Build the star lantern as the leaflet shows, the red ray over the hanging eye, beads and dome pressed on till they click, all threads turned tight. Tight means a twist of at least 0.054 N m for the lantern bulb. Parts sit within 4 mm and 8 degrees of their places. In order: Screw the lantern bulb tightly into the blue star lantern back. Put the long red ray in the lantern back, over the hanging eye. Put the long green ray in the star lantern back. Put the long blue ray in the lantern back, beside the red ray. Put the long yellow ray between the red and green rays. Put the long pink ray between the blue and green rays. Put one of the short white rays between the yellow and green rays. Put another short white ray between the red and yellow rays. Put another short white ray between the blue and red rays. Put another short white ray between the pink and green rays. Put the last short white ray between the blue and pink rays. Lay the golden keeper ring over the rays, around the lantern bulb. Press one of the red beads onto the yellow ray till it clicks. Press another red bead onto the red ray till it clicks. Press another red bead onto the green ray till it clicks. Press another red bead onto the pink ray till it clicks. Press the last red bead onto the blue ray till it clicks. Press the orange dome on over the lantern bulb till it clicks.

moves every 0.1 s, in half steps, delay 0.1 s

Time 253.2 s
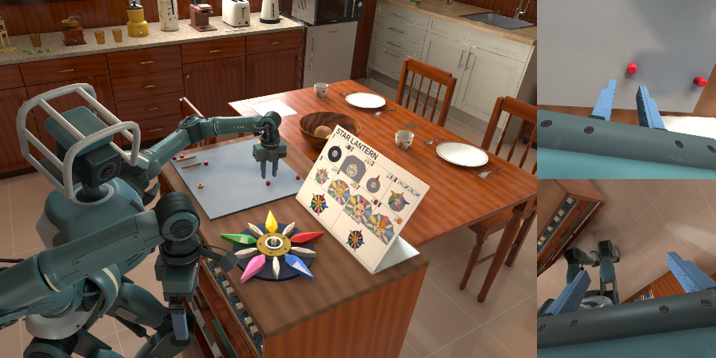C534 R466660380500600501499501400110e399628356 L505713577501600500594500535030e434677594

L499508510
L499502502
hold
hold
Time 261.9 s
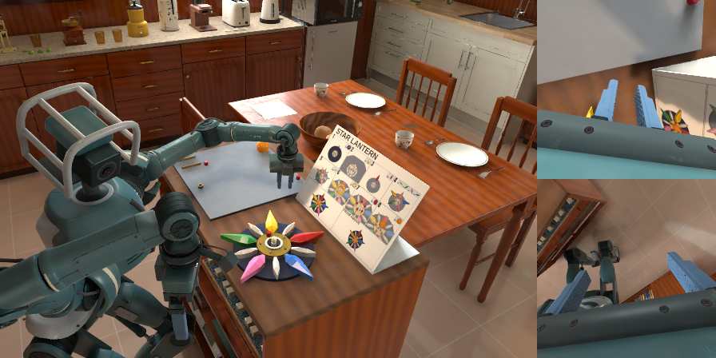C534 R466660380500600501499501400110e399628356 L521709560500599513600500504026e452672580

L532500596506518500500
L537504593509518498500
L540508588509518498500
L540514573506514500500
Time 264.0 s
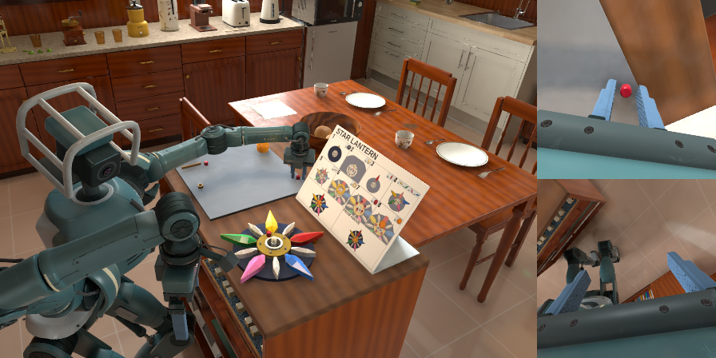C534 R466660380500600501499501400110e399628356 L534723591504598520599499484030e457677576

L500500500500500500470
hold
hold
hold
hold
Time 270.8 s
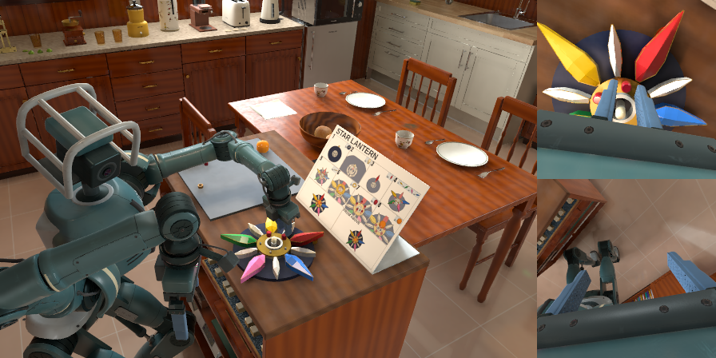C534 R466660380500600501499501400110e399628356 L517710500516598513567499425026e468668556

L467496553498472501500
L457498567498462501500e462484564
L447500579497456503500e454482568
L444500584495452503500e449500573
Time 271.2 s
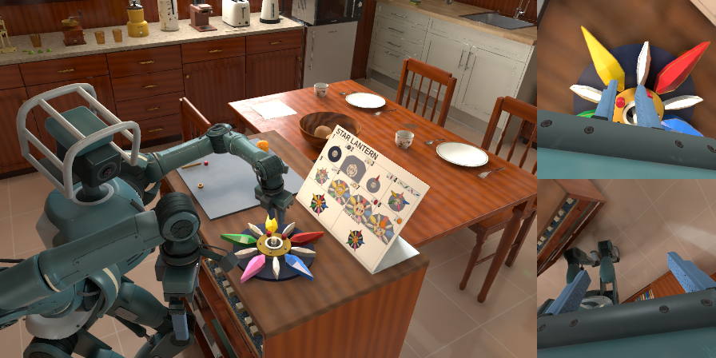C534 R466660380500600501499501400110e399628356 L509709513511598515583499444026e461666569

L443502586495452503500e445508570
L444500584495452503500
L444500584495452503500
L444500584497452503500
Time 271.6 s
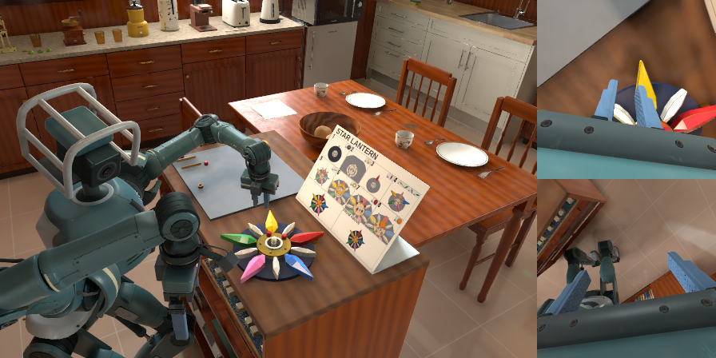C534 R466660380500600501499501400110e399628356 L496710531504599514598499478026e447669585

L444500584498452501500
L444500584496452501500
L444500584496452501500
L446500585496450501500
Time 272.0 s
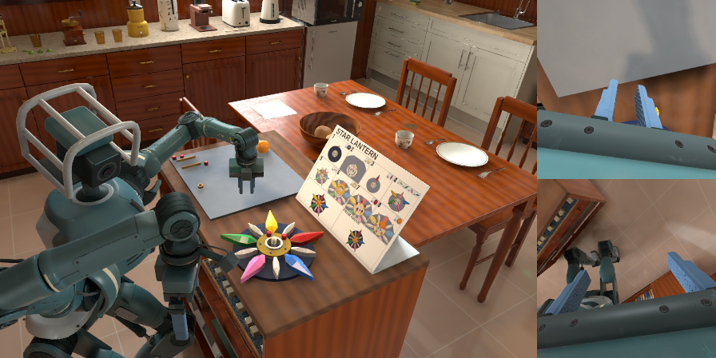C534 R466660380500600501499501400110e399628356 L483710550499599511599499515026e429673596

L446500583496452499500
L446500583496452499500
L446500583498452499500
L446500583498452499500
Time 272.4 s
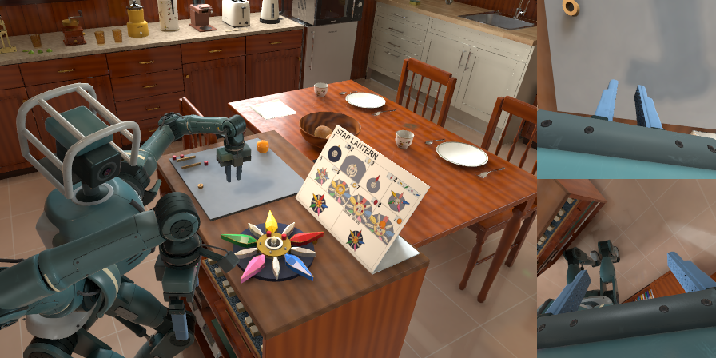C534 R466660380500600501499501400110e399628356 L471710569497600506586500551026e409679602

L446500585496452499500
L446500585497452497500
L446500583499452498500
L446500583499452498500
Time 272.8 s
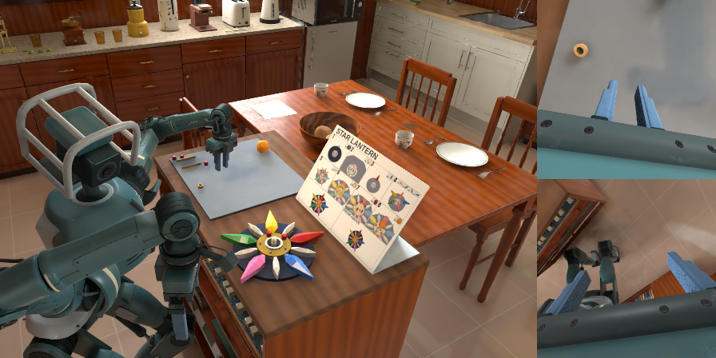C534 R466660380500600501499501400110e399628356 L459710588497600502561500579026e391685603

L448504583499452498500e432502492
Re500500500 L452510578499456498500e431484487
L457516567501462498500e441478488
Re500500500 L467520553501470498500e452476487
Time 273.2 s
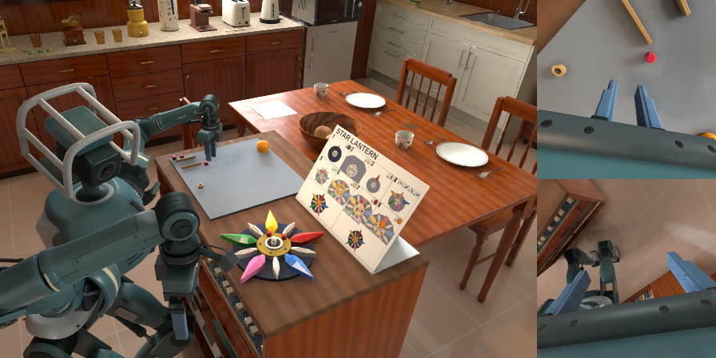C534 R466660380500600501499501400110e399628356 L447711606499600499530501595026e377683600

L478520535501480498500e466476489
L488516522501488498500
L495508509
hold
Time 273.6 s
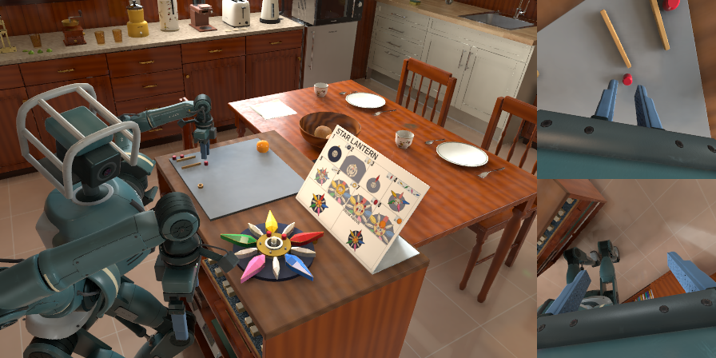C534 R466660380500600501499501400110e399628356 L443715613501600499516501599026e372680598

hold
L501514498502500501504e495486496
L500528500e491480495
L500532500
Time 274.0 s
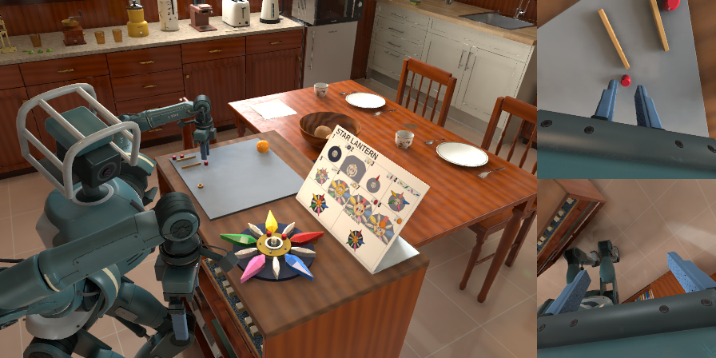C534 R466660380500600501499501400110e399628356 L443717613500600500516500599030e371678598

L500532500
L500526500
L500514500
hold
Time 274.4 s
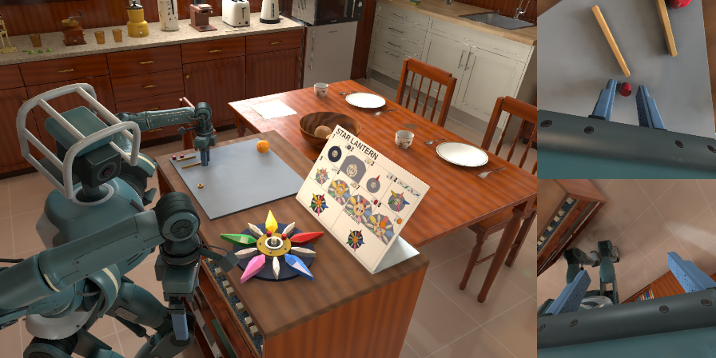C534 R466660380500600501499501400110e399628356 L443723613500600500516500599030e370677597

hold
hold
L500500500500500500470
hold
hold
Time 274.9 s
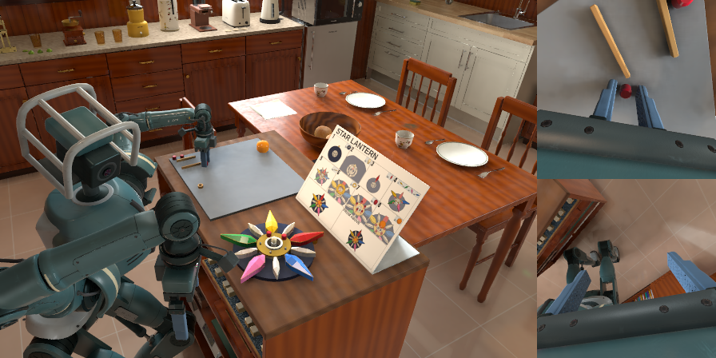C534 R466660380500600501499501400110e399628356 L443724613500600500516500599019e370677597

hold
hold
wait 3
L500490500
L501476498
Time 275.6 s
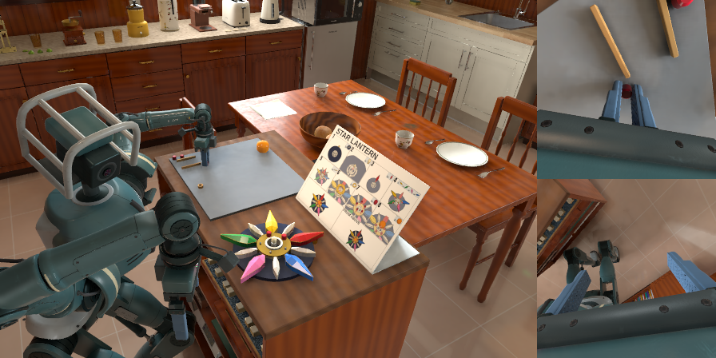C534 R466660380500600501499501400110e399628356 L443723613500600500516500599015e370677597

L501456496
L504440493
L510444480500498500500e512480503
L519458462e514468502
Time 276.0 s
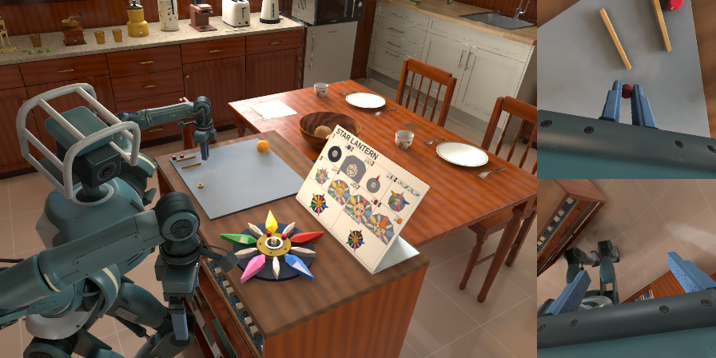C534 R466660380500600501499501400110e399627356 L444713611501600500516500599015e372675598

L529478440500496500500e520464501
L536492421498494499500e531484507
L541498412498496499500
L542500406500496500500
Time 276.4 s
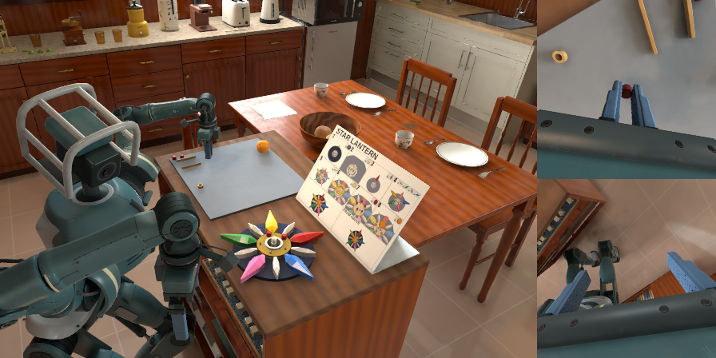C534 R466660380500600501499501400110e399628356 L451708596501600500512500599015e379671600

L543502404499494502500
L545502404498494499500
L545500404498494499500
L543500404500494500500
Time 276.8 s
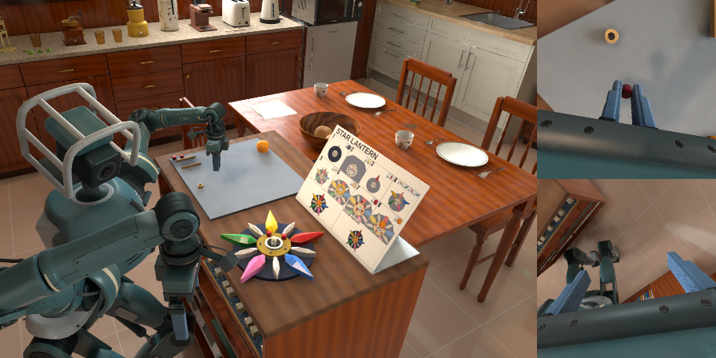C534 R466660380500600501499501400110e399628356 L460709575500600499509500600015e397678603

L545500403500496500500
L545500403500496500500e619538481
L545502404500494500500e612518471
L545500404498494499500e604498462
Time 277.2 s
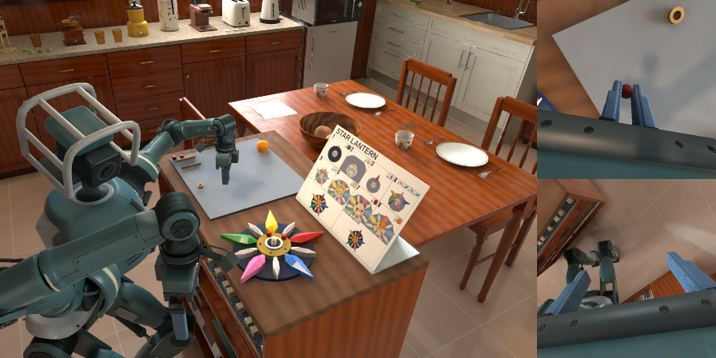C534 R466660380500600501499501400110e399628356 L470709553500600500505500600015e424686599

L544500402498494499500e594482460
Re501500498 L544500402500494500500e585468455
L545500404500494500500e578462451
L545500404498496499500e571454445
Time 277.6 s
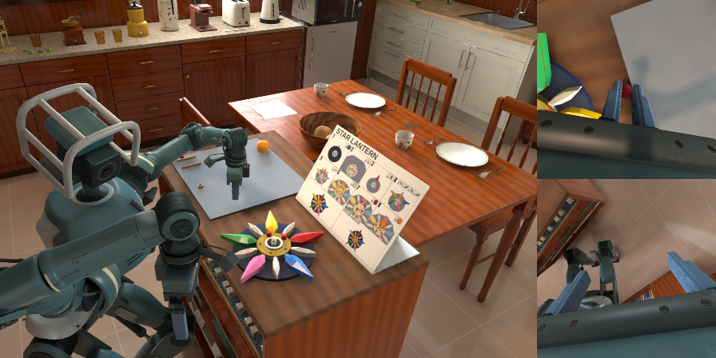C534 R466660380500600501499501400110e400628356 L480708532499600500500500600015e444680588

L544502402498496499500e564448441
L545500404499494498500e562456432
L545500404499494498500e559470427
L542502406498494499500e556486424
